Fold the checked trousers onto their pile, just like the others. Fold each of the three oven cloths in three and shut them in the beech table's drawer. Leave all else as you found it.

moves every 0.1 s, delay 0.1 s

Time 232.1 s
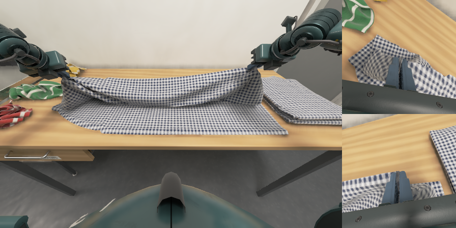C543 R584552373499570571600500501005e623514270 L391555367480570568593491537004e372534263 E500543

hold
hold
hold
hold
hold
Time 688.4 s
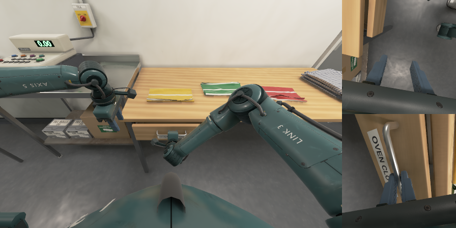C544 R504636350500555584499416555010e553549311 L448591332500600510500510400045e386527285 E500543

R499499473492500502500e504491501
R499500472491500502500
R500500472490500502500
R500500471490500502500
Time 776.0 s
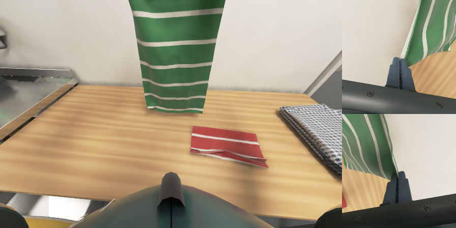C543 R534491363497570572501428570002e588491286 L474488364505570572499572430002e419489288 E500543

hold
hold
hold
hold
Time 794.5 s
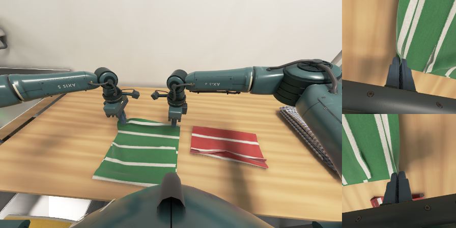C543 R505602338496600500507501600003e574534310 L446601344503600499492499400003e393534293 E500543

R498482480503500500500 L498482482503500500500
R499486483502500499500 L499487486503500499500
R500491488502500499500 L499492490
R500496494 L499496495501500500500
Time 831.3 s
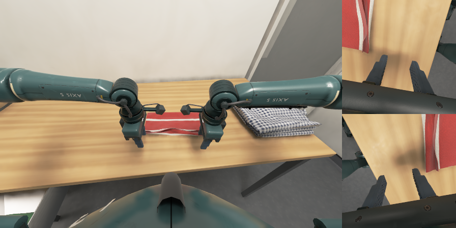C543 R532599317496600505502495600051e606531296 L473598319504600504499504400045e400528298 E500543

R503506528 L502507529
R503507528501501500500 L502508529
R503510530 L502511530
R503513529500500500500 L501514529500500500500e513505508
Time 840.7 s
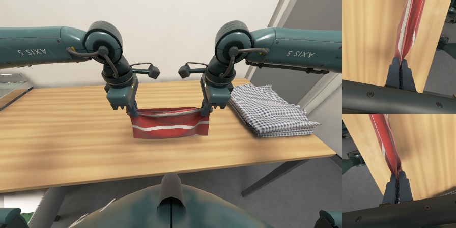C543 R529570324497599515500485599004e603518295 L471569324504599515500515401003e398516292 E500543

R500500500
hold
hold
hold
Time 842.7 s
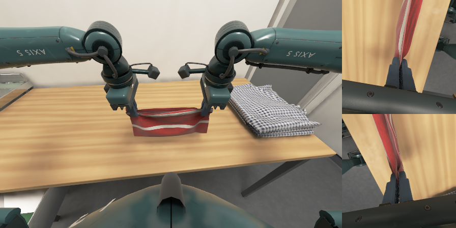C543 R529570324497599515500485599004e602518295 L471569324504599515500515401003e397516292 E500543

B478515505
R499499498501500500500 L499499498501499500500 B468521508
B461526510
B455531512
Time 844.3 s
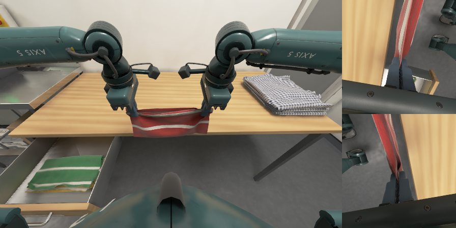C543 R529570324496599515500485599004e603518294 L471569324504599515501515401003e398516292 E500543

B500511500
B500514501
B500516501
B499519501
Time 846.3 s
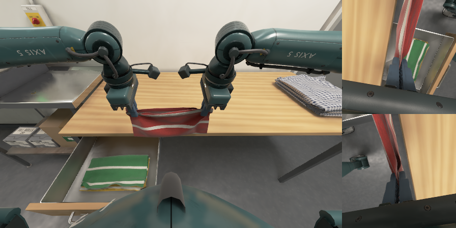C543 R529570324496599515500485599004e605518294 L471569324504599515501515401003e400516292 E500543

B500540501
B500540501
B500539501
B500538501
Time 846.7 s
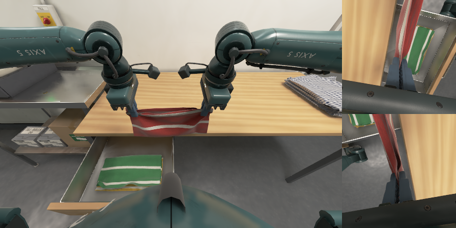C543 R529570324496599515500485599004e605518294 L471569324504599515501515401003e400516292 E500543

B500538501
B500537501
B500535501
B500534501
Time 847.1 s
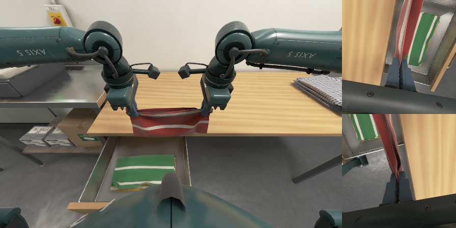C543 R529570324496599515500485599004e605518294 L471569324504599515501515401003e400516292 E500543

B500532501
B500530501
B500528501
B500526501
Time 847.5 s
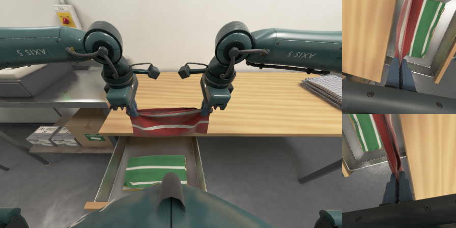C543 R529570324496599515500485599004e604518294 L471569324504599515501515401003e399516292 E500543

B500524501
B500522501
B500519500
B500517500
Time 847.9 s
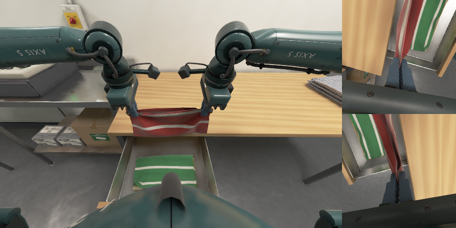C543 R529570324496599515500485599004e604518294 L471569324504599515501515401003e399516292 E500543

B500514500
B500511501
B500508500
B500506500
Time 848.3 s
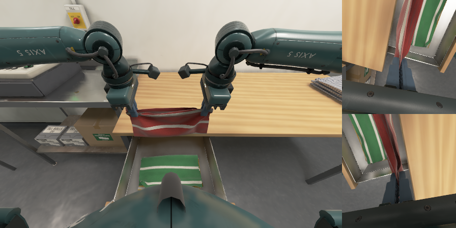C543 R529570324496599515500485599004e603518294 L471569324504599515501515401003e398516292 E500543

hold
hold
hold
R501507499501500500500 L501507500501500500500
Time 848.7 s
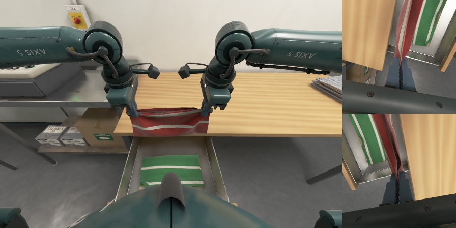C543 R529570324496599515500485599004e603518294 L471569324504599515501515401003e398516292 E500543

R501515498 L501515499
R502523497502500500500 L501523499502500500500
R502528497503500500500 L501527499503500500500
R502530497503500500500 L502530499504500500500
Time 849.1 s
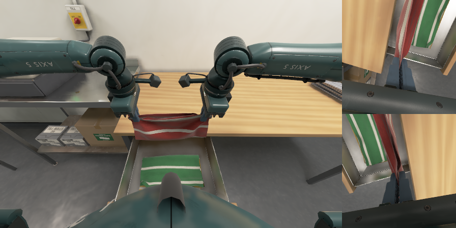C543 R530577323496598518500482598004e604521295 L471576324504598517501517401003e397518293 E500543

R502531499503500500500 L502530500504500500500
R502530500503500500500 L501529500503501500500
R501530500503500500500 L501530501503501500500
R501530501504500500500 L501530501503500500500e503512505
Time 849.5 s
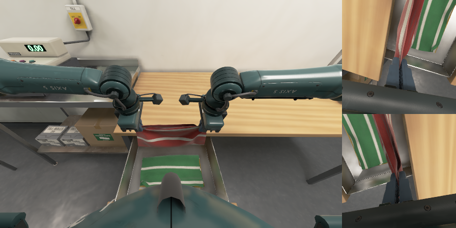C543 R530591322496598522500478598004e605527295 L472589324504597522500522402003e397524295 E500543

R501530502504501500500 L501529501504500500500e504512505
R501530503505501501500 L501530503505500500500e504512505
R500529505506500500500e498512503 L500530505506500500500
R500529507506500500500 L500529507506500500500
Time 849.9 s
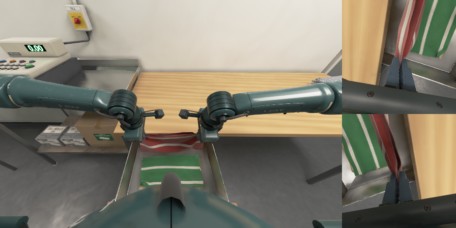C543 R531604323496596528501472596004e605534296 L472602325504596528500528404003e399529297 E500543

R499529508506500500500 L500529507506500500500
R500530507505500500500 L500530507505500499500
R500530506 L500530505503500499500
R500529500 L499529500
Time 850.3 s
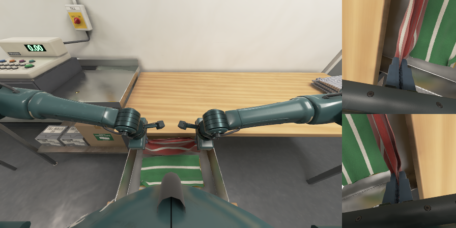C543 R531616326496594535501465594004e603540298 L472615328504594535500535406003e400536299 E500543

R500528494 L500527494
R500527487 L500526487
R500526482499500500500 L499525482499500500500
R500524479498500500500e497513500 L499524479498500500500e504512501
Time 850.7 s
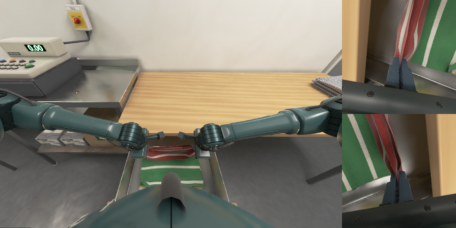C543 R530628323496594535501465594004e602548298 L472626324504594535500535406003e401544299 E500543

R500523479498500500500 L500523479498500500500e505513501
R500522478498500500500 L500522478498500500500
R500521477 L500520477498500500500
R500520476498500500500 L500519476498500500500
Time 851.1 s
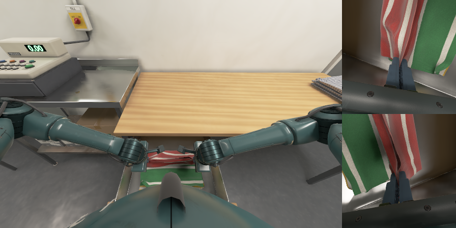C543 R530638313496595532501468595004e601554298 L472637315504595532500532405003e403551299 E500543

R499518477 L500518476
R499514481498500500500 L500514480499500500500
R500509486 L500508487499500500500
R500504493 L499504493
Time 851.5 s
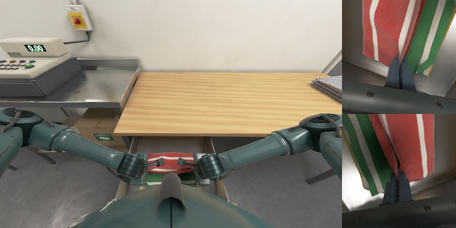C543 R530645304496595530501470596004e600561297 L472643306504595530500530405003e403558298 E500543

R500501498
R500500500
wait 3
R500500498498500500500 L500500498498500500500
R500500496496500500500 L500500496495500500500
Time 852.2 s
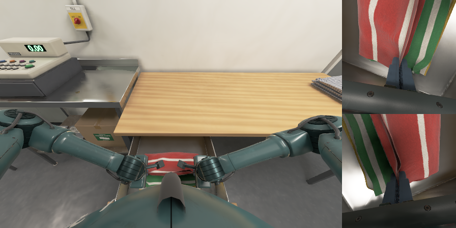C543 R530646303496595529501471596004e600562297 L472644305504595530500530405003e403559298 E500543

R500500494494500500500 L500500494493500501500
R501501492492500501500 L500501492492500501500
R501501491491500501500 L500501491491500500500e502493503
R500500491491500500500 L500500491491500500500e501494502
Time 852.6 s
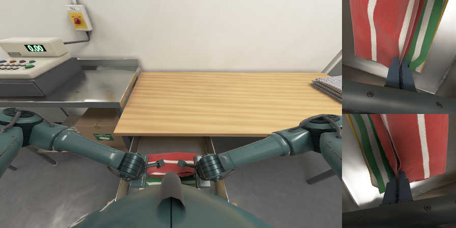C543 R530646301496598521501479598004e600561296 L472644302503598521499521402003e403558299 E500543

R499500493493500500500 L500500492493500500500e500497501
R500501495495499500500 L500500494495500500500
R500500497e499497502
R500500499499500500500e498497502 L500500500
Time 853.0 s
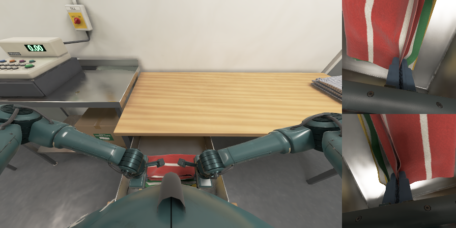C543 R530646298496599511500489599004e601560297 L472644299504599510499511401003e404556299 E500543

hold
hold
hold
hold
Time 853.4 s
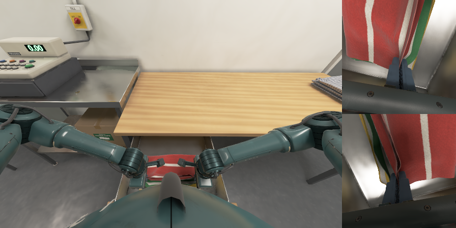C543 R530646297496599510501490600004e600559297 L472644299504599510499510401003e404555299 E500543

hold
R500500497498500500518 L500500496497499500519
R499500494496500499500 L500501493495499500500
R499500493495500499500 L500501493495500500500
R500501494494500500500 L500501494494500500500
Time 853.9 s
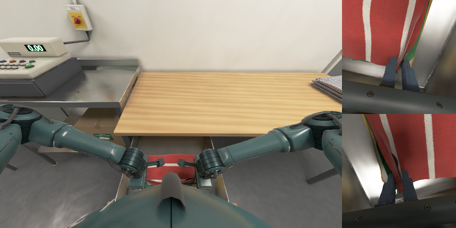C543 R530646296496600507500493600018e600559297 L472644297504600506500506400017e404556299 E500543

R500501492493500500500 L500501492493500500500
R500501490491500500500 L500501490491500500500
R500501489490500500500 L500501489490500500500
R500502489489500500500 L500501489490500500500
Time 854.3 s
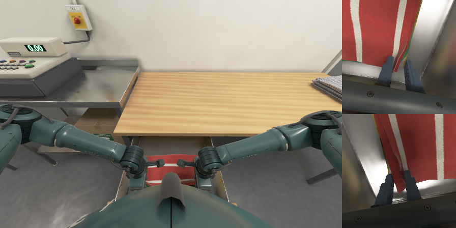C543 R530646293496600497500503600022e599559298 L472645294504600496500496400022e404556299 E500543

R500502488490500500500 L500501488490500500500
R500501489491500500500 L500501488490500500500
R500499490492500501500 L500499489491500500500
R500496491493500501500 L500495491493500500500
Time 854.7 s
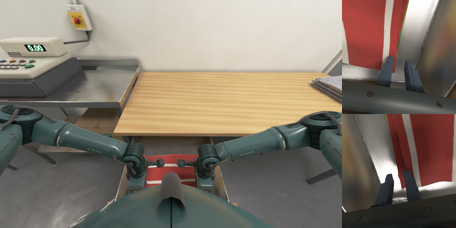C543 R530647288496598482501518598022e599560298 L472645289504598482500481402022e404556299 E500543

R500488493496500500500 L500487494
R500478497500500499500 L500478497500500500500e494486500
R500468503505500500500 L499469503505500500500e494479500
R500462509508500500500e506474501 L499463510508500500500e493475500
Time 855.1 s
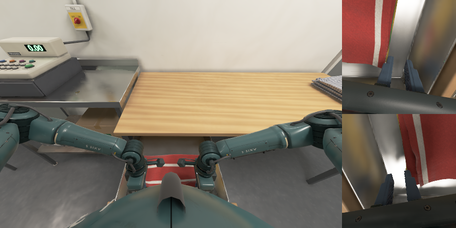C543 R530642285496597477500523597022e600557297 L472640286504597476500476403022e403554299 E500543

R501457516510500500500 L500458517510500500500e493470499
R500455521511500500500 L500455522511500500500
R500455522511500499500 L500456523511500500500
R500455523510500499500 L500457523511500500500
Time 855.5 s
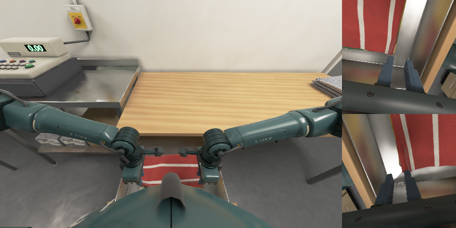C543 R530624291496599490500510600022e604546297 L472622293504599490500490401022e400542298 E500543

R500457522508500500500 L500458522508500500500
R500460519506500500500 L500460520506500500500
R500467515504500500500e501479497 L500467516
R500475511e501483497 L500476511502500500500
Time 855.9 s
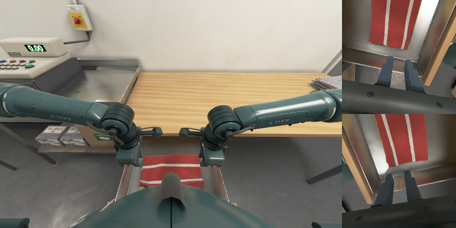C543 R530606300496600503501497600022e605535296 L472604302504600503500503400022e397531296 E500543

R500487505 L501487506
R500496501
hold
hold
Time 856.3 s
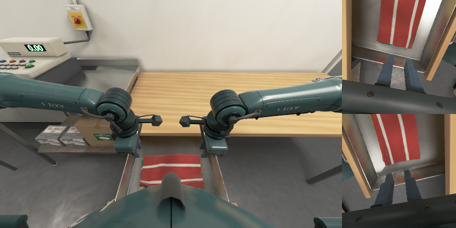C543 R530599303496600505501495600022e606530295 L472597305504600505500504400022e397528295 E500543

hold
hold
R500501500
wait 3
B496500500
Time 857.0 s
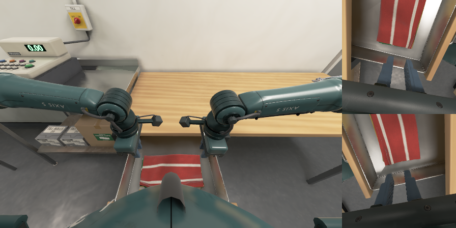C543 R530599303496600505501495600022e606531295 L472597305504600504500504400022e397528295 E500543

B483501500
R500500499501500500500 B467501499
B455501498
B452501498
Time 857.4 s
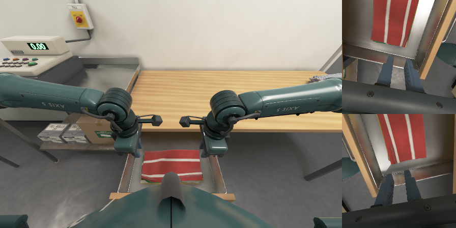C544 R530599303496600505501495600022e606531298 L472597305504600504500504400022e397528297 E500543

B457501499
B471500500
B487500500
hold
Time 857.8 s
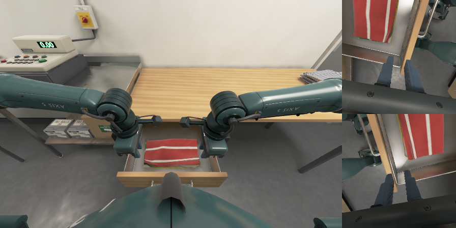C543 R530599304496600506500494600022e606531297 L472597305504600505500505400022e397528297 E500543

hold
hold
hold
hold
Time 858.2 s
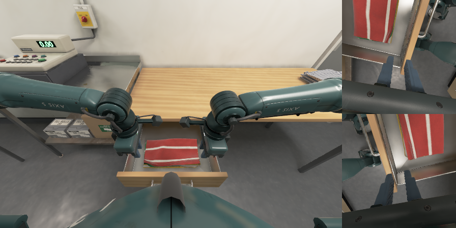C543 R530599303496600505501495600022e606531295 L472597305504600505500505400022e397528295 E500543

hold
R494502496500500500506 L493498500500500500540
R488504491501500500500 L485496501500500500540
R482506487502500499500 L477493501500500500540
R479509484502500499500 L473492501500500500540
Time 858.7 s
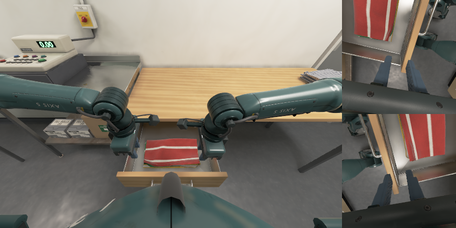C543 R528600302496600506500494600028e603531297 L469596305504600505500505400034e394528293 E500543

R477511483502500499500 L473491502500500500540
R478512484 L475491502500500500540
R480513484502500500500 L478492503500500501540
R481515484502500500500 L481492503500500501540
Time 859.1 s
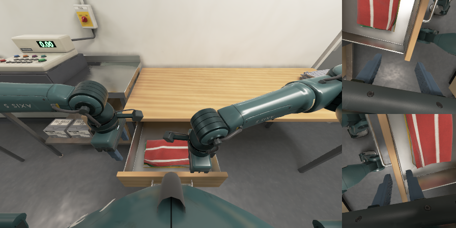C543 R519604295498600509500491600028e592533304 L458593306505600505500505400070e384528283 E500543

R481517484503500499500 L484492503
R481519484503500499500 L485492503
R482521484503500500500 L487492503
R484523485503500500500 L488492503
